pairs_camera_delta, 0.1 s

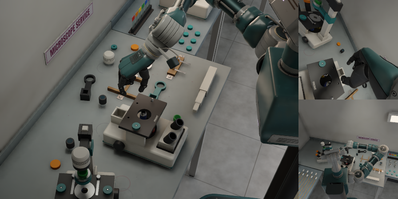R -51 -28 1322, -4 68 74, -95 20 -24, 23, tips 15 21 124, 15 74 126, 6 43 74, -10 40 66, -22 39 60. Base. Camera 1186, 5 -68 -73

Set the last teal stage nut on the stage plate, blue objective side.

position x=-11 y=-48 z=+30 rotation rx=+0.1 ry=+2.2 rz=+2.8 grip=+1 thumb thumb_x=+0 thumb_y=+0 thumb_z=+0 index index_x=+0 index_y=+0 index_z=+0 middle middle_x=+0 middle_y=+0 middle_z=+0 ring ring_x=+0 ring_y=+0 ring_z=+0 little little_x=+1 little_y=+0 little_z=-1 | base forward=+0 left=+0 turn_left=+0.0
